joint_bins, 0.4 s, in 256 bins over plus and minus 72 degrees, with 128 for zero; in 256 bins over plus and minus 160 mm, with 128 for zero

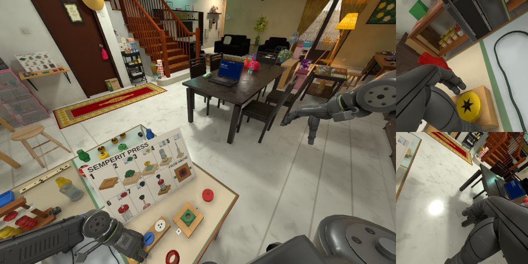R joints 71 121 -55 126 103 -63 11, 331 -453 405, 0 0 -100, 100 0 0, 81, tips 13 -10 103, 18 89 104, 3 90 105, -11 90 102, -24 88 86. L joints 67 53 -112 111 103 -49 -88, 291 155 39, -1 0 -100, 65 76 0, 56, tips 13 -5 104, 20 -74 106, 6 -74 105, -8 -34 55, -18 -33 50. Torso joints 806. Base. Camera 132 -31 686, 72 -27 -65, -35 -94 0

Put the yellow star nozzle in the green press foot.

128 128 128 128 128 128 128 255 128 128 128 128 128 128 128 128 128 128 128 128 128 128 128 128 128 128 128 128 128 128 145 128 123 128 128 132 128 128 132 127 128 128 128 128 128 128 128 128 128 128
